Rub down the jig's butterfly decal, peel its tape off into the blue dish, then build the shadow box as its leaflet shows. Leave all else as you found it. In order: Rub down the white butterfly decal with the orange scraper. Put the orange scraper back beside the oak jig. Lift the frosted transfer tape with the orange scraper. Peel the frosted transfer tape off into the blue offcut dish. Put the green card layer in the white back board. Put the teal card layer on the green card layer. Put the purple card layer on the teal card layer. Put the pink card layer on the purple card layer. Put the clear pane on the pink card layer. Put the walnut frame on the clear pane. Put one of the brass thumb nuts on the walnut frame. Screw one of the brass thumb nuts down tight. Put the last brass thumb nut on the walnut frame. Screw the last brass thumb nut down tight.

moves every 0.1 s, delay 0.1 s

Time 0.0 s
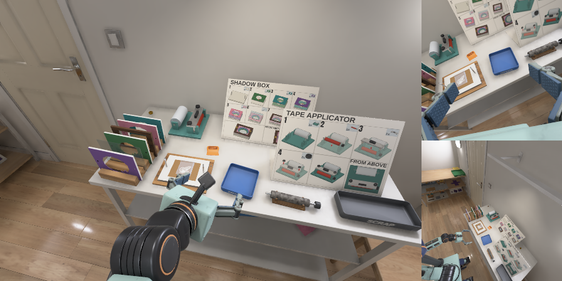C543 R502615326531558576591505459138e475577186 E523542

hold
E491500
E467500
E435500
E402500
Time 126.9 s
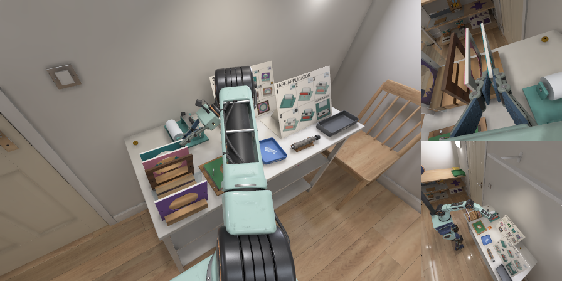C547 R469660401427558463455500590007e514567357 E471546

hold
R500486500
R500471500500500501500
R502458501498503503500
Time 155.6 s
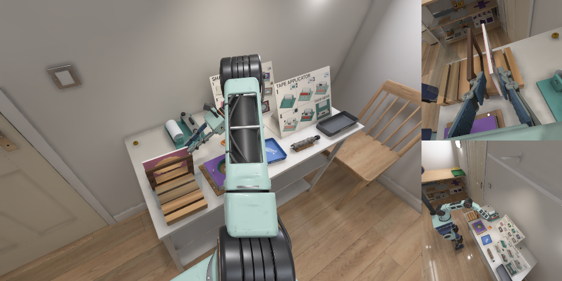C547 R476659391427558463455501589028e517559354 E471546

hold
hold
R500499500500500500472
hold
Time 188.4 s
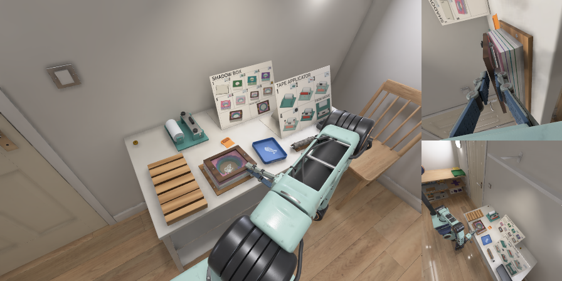C547 R542677376427510567505599491014e580584334 E471546

R508500492
R508498492
R510487491
R511478490
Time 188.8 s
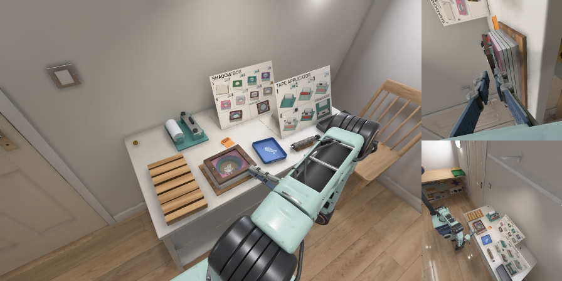C547 R546677372427510567505599491014e582584332 E471546

R507484493
hold
hold
hold
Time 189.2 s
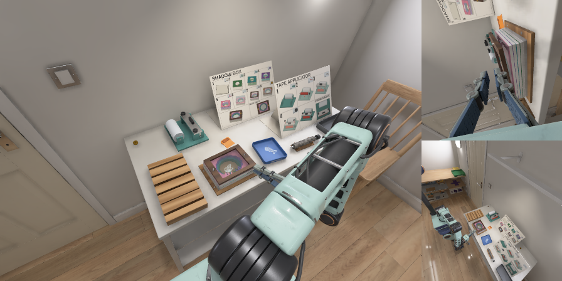C547 R549671369427510567506599491014e583578330 E471546

R499484510496497495495
R497471521492494489486
R493479531487493483500
R491497536484493479500
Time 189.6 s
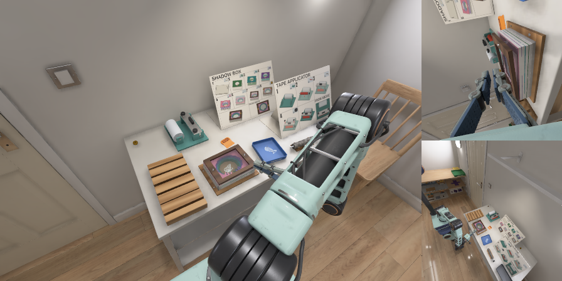C547 R548665374425520563514598486003e576567333 E471546

R492513536485494479500
R493522532488496481500
R496516519493498488500
R499505506
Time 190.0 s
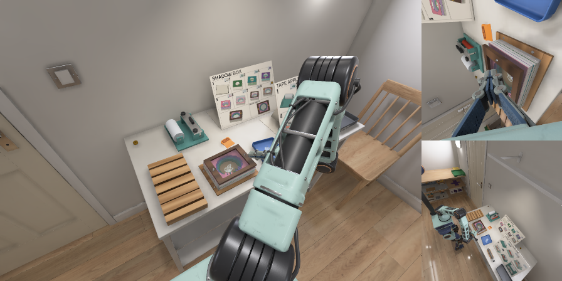C547 R545668388431554549543584469000e556553340 E471546

hold
hold
hold
hold
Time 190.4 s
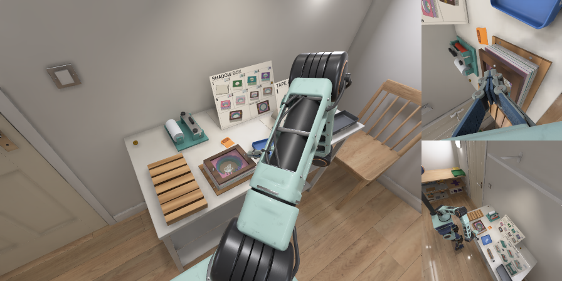C547 R545670390433557547547582467000e554552341 E471546

R500505500
R500509500
R500510500
R500508500
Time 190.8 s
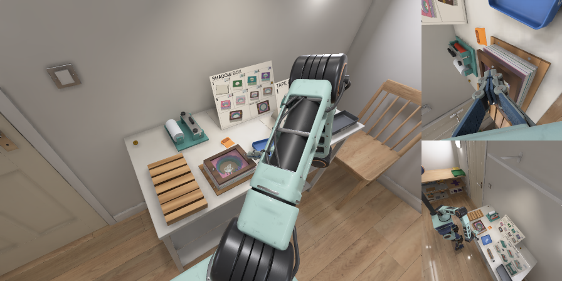C547 R544672390433557547547582467000e554554342 E471546

R500506500
R500502501
R500500500
R500501499
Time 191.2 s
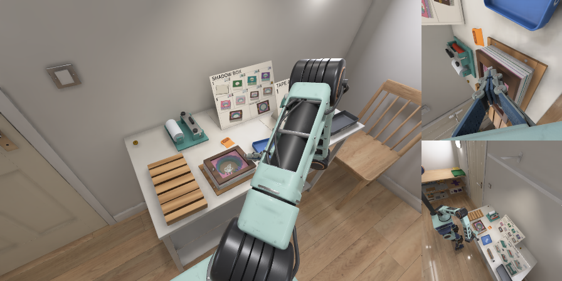C547 R544674390433557547547582467000e555556343 E471546

R501501499
R502501500
R501501501
R499502501
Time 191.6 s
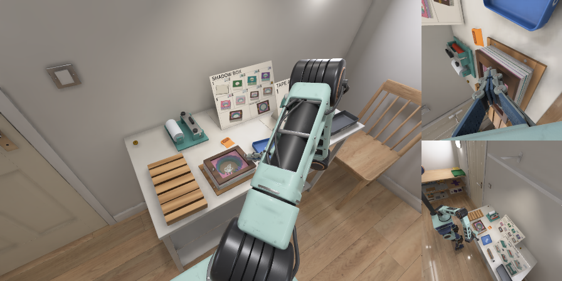C547 R545674390433557547547582467000e555556343 E471546

R499502500
R500502499
hold
R500501500
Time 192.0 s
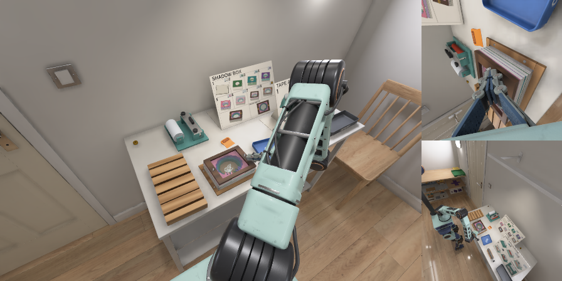C547 R545675390433557547547582467000e556557343 E471546

hold
hold
R500486500
R497471500500500500510
R486461501504497498508
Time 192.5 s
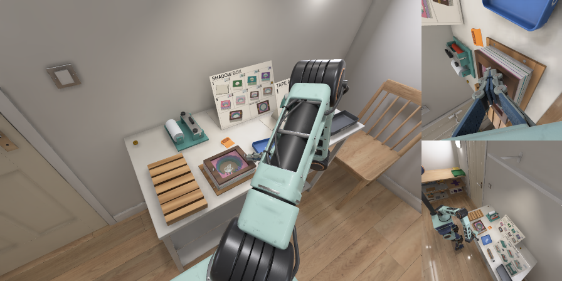C547 R544673390433557548547582467000e555555342 E471546

R473459504508495496512
R459467509510493495500
R450479513511491495511
R446489516512491494500
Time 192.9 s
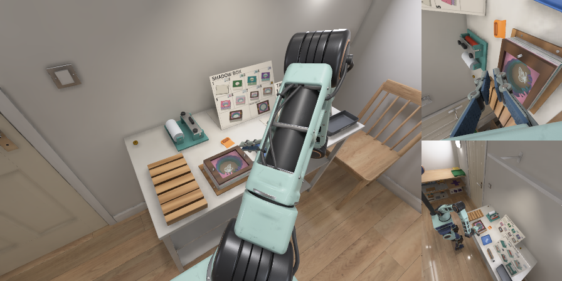C547 R533657392433556549553582479012e546540337 E471546

R443494516512492494505
R442496515512493493500
R445498515512493493505
R443500516511492492500e469497506
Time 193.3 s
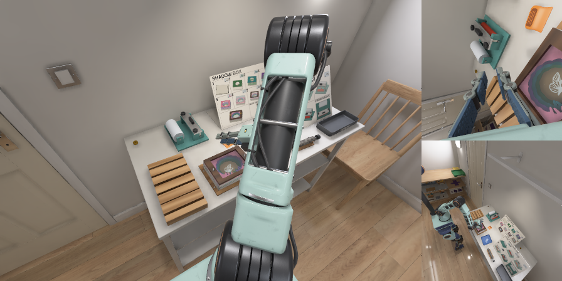C547 R509654398432554550562578500023e534536336 E471546

R443501515511493492505
R442501515511494491500
R443501514511494491505
R444501514511494490500
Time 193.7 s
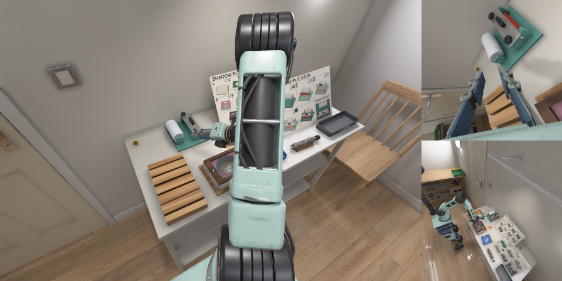C547 R484655404433554551570568520033e521535338 E471546

R444503514510495490505
R443505513510495489500
R442507513510495488503
R444512512510496487500
